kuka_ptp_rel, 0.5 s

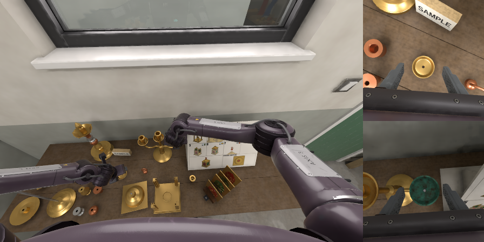R joints 67 10 -94 82 -62 -45 -34, 518 45 967, 46 4 -89, 10 -99 0, 74. L joints 67 72 -123 110 -18 -42 -47, 372 361 872, 37 17 -91, 42 -91 0, 74. Torso joints 898. Base. Camera 133 5 1605, 64 1 -77, 2 -100 0

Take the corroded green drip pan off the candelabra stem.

R: PTP_REL {A1 0.00, A2 -0.09, A3 0.00, A4 -0.07, A5 -0.05, A6 -0.02, A7 0.03}
R: GRIP(44.0)
L: PTP_REL {A1 0.00, A2 0.04, A3 -0.03, A4 -0.04, A5 0.08, A6 0.08, A7 -0.07}
